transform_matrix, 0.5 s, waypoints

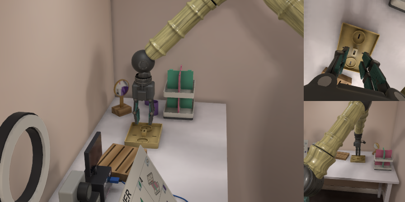R 814 -238 87, 0 0 -100, -97 -24 0, 40. Base. Camera 280 1058 765, 33 -86 -40, -93 -36 0
matrix: 0.241 -0.970 -0.002 0.814 -0.970 -0.241 -0.001 -0.238 0.001 0.003 -1.000 0.087; gripper: 0.040
base: 0.000 0.000 0.000

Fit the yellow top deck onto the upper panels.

matrix: 0.238 -0.971 0.000 0.814 -0.971 -0.238 0.001 -0.238 -0.001 0.000 -1.000 0.033
